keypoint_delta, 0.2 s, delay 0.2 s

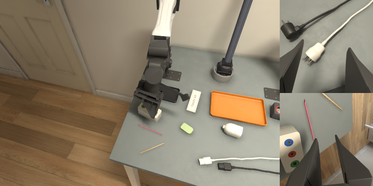R 26 636 377, -30 82 -49, -27 -57 -78, 30. L 623 627 268, -44 72 -53, -64 16 75, 75. Camera 744, -4 80 60, 100 5 0

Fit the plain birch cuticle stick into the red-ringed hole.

R532515438449492540485508517
